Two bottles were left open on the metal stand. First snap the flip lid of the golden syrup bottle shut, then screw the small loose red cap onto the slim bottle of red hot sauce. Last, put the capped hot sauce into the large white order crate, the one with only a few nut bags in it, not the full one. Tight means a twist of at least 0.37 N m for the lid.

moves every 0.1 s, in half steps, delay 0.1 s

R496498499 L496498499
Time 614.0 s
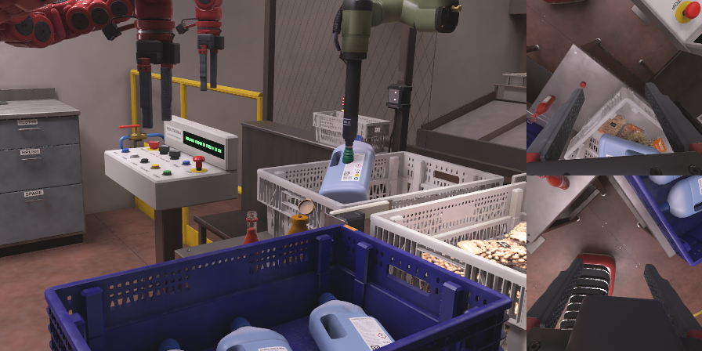C514 R450537500500600500480500402080e401473496 L461534636500600500520500598080e412472644

R496502499 L498500500
R496510499e504510501 L498510500e506510497
R496522501e504524501 L498522498e505522495
R496536501e504538501 L496538499e505538495
R498548500e504548501 L498548498e501548496
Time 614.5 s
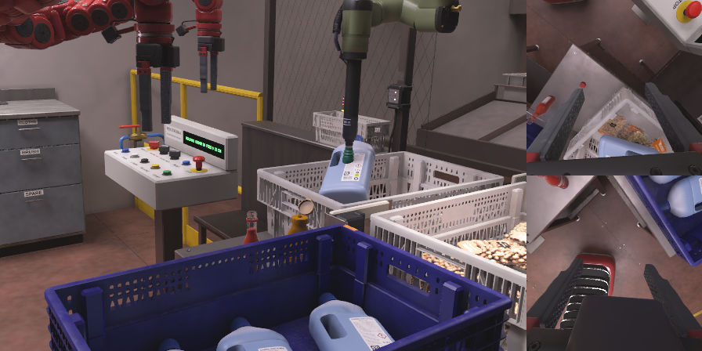C514 R450539500500600500480500402080e401475496 L461536636500600500520500598080e412473644

R498560498e504556501 L496558501e504558497
R498562498e504558501 L496562501e504560497
R496560499e502556502 L496560501e504558497
R496552499e502552502 L498552498e504554497
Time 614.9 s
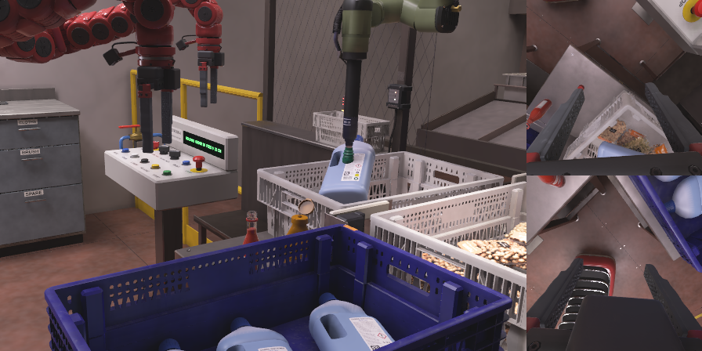C514 R450549500500600500480500402080e401485496 L461546636500600500520500598080e412483644

R496552499e502554502 L496552499e504554497
R498550498e504552501 L496550499e504554497
R498550498e504552501 L496550499e504552497
R498550500e504552501 L498550498e503550495
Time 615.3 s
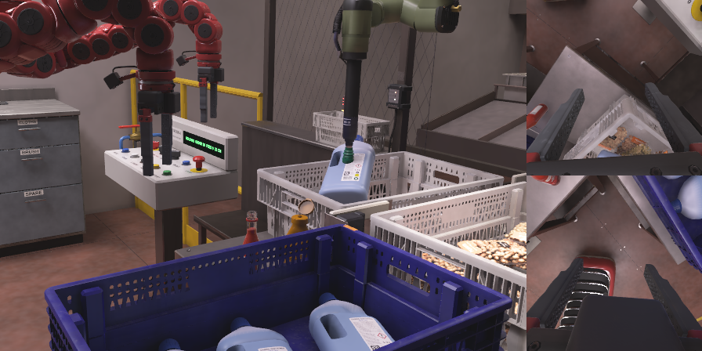C514 R450559500500600500480500402080e401496496 L460557636500600500520500598080e412494644

R498552500e504554501 L498552498e503552495
R496552501e504552501 L498552498e505552495
R496550499e504548501 L496548501e504552497
R496550499e502548502 L496548501e504550497
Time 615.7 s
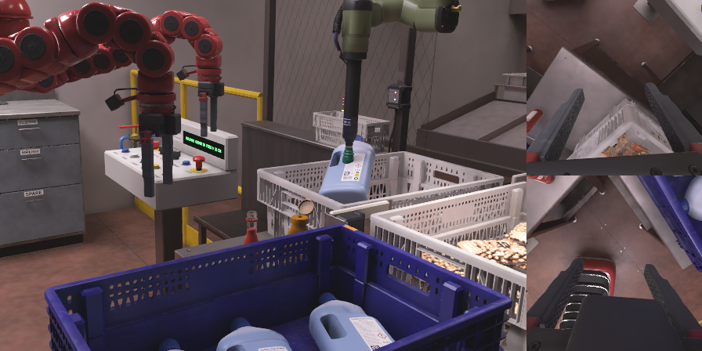C514 R450569501500600500480500402080e401506496 L461566636500600500520500598080e412503644

R498548498e504550501 L496548501e504552497
R498542500e504548501 L498544498e504550497
R498532500e504538501 L498532498e507538495
R496520499 L498518498e504522497
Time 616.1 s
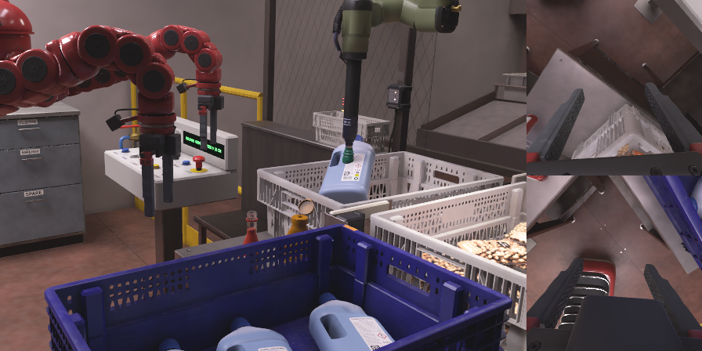C514 R450578500500600500480500402080e401515496 L460575636500600500520500598080e412513644

Le504508497
R496500501
hold
hold
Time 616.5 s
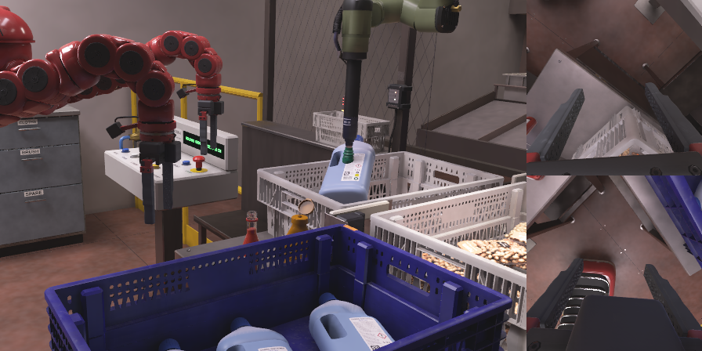C514 R450581500500600500480500402080e401518496 L460578636500600500520500598080e412516644

hold
R512498514503490493500 L510504488497504494500
R527496535504478485500 L527510476494508489500
R552494567506460473500 L554522454491516481500
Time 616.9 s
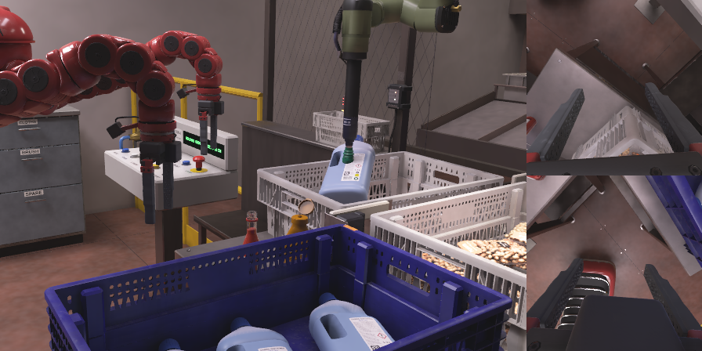C514 R451581501501600500481500402080e401518496 L461578635501600500521500598080e412516644

R568490595509448462460 L574532437486522474500
R580484620509444452460 L591538418483526466500
R573478629508446446460 L594538412480526460474
R554478609507460452460 L579526420482522462500
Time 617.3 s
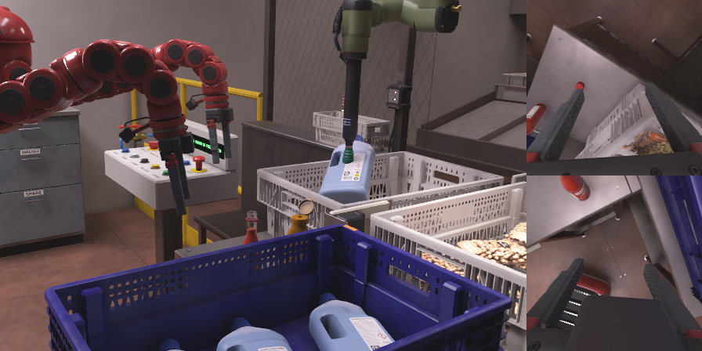C514 R462580516519598508510506401072e401523502 L473584625514599491533504594080e415521641

R534478580507474463460 L558514437485516466500
R525478561506482469460e487552534 L541506450488510471500
R522480553506484471471e493574553 L538506454490508473500e492548485
R519484550507486475500e500584573 L536506454490508475500
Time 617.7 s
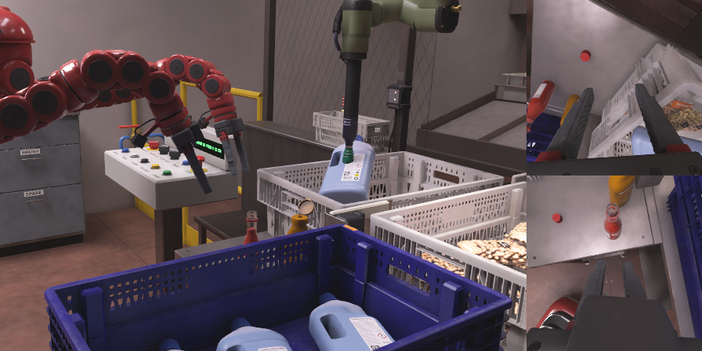C514 R470576533540590517532504405015e397529508 L486588613531593479544505590054e416529638

R513490536503492481500e499558563 L532506457489508477500
R508492525502496486500e499538547 L525502460491508477500e492540489
R502492516501498490500e499524533 L520498459491508479500e492558473
R500494512501498492500e500522528 L517496461491504479500e494578456
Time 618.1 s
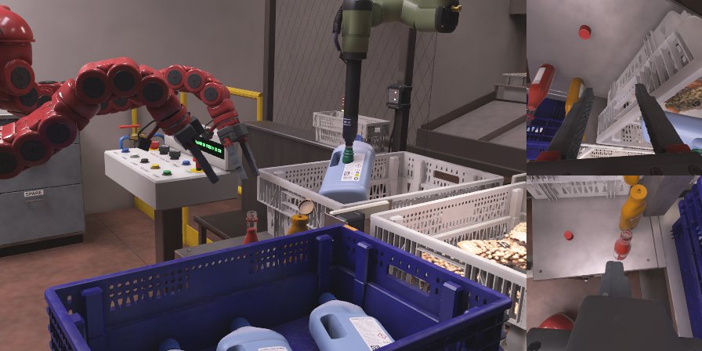C514 R474574541551583523539502408000e396541519 L492590605543586472549504587054e414537636

R502494512501498492500e499518524 L519498463489504481500e495580450
R502496514503498492500e499516522 L516506469489502481500e493572454
R500496514503496493500e499516522 L518504467491504481500e494558460
R499494510501498494500 L520498455489504477500e490558447
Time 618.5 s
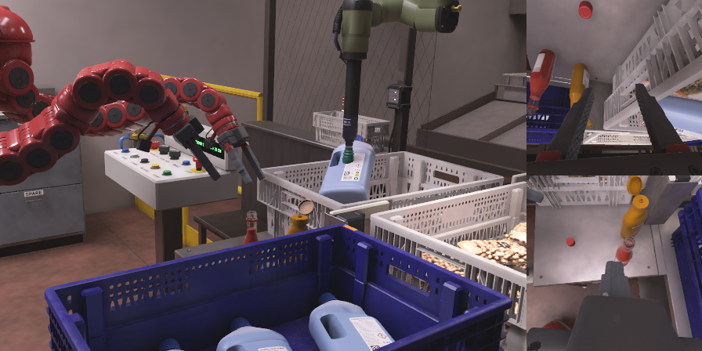C514 R474573544554580524540501408000e395544524 L496590599551579466552503585054e413550629

L523496436486504470500e487572423
R498498500 L525496418480502462500e479584406
L525502404478502461500e475594398
L527508389478500459500e480596402
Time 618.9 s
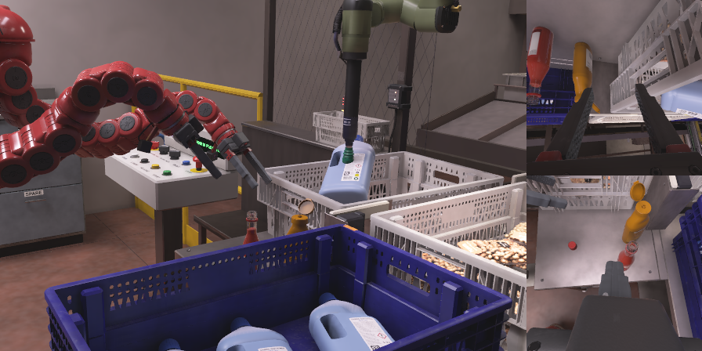C514 R475572545556579525541500409000e395545527 L500589589563565457555502584054e410562616

L529512379478500461500e482594414
R498498500 L529522377481500466500
L527520391484500474500
L521518418490498483500
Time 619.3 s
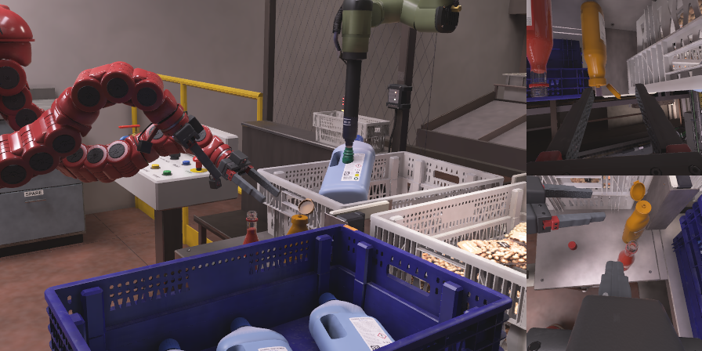C514 R475573545556579525541500409000e395545527 L506592568575543450556500583054e407578601

R496498501 L513512446495498491500
hold
L500498488
R498498500 L498496498498500498500
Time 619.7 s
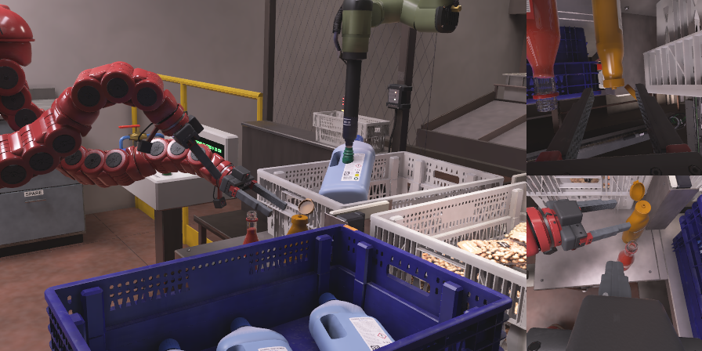C514 R475573545556579525541500409000e394545527 L509596556578535448555499583054e406581597

hold
hold
hold
hold
